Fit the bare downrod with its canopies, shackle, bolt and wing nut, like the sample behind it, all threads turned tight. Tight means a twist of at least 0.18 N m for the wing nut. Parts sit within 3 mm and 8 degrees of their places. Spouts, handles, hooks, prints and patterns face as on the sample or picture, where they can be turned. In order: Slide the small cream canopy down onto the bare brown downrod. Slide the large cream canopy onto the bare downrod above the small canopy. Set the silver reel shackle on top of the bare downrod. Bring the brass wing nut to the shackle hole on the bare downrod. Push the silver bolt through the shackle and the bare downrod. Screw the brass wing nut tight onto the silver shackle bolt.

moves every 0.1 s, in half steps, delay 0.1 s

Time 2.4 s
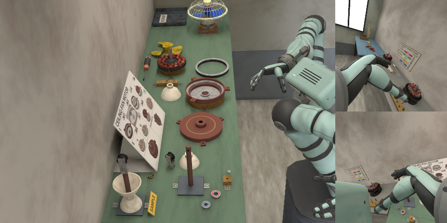C537 R567705542479538410402490519081t513490603i518589604m503590605e630701643 L571695417411540523524499597081t513510603i518411604m503411605e569686482

hold
hold
hold
hold
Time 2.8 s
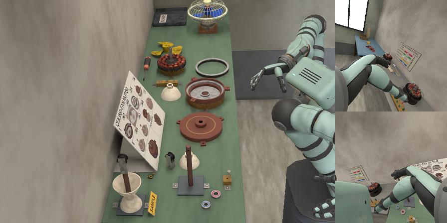C537 R567705541479538410402490519081t513490603i518589604m503590605e630701643 L571696416411540523524499597081t513510603i518411604m503411605e569686482

hold
E490500
E465499
E431499
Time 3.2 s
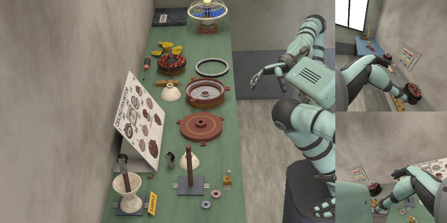C537 R567705542479538410402490519081t513490603i518589604m503590605e630701643 L571695417411540523524499597081t513510603i518411604m503411605e569686482

E403498
E389498
E395498
E419498
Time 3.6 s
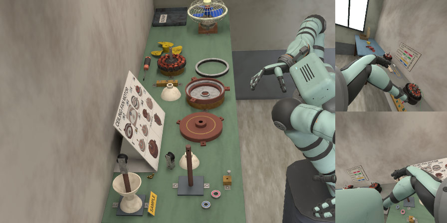C537 R567705542479538410402490519081t513490603i518589604m503590605e630701643 L571695417411540523524499597081t513510603i518411604m503411605e569686482

hold
hold
hold
hold
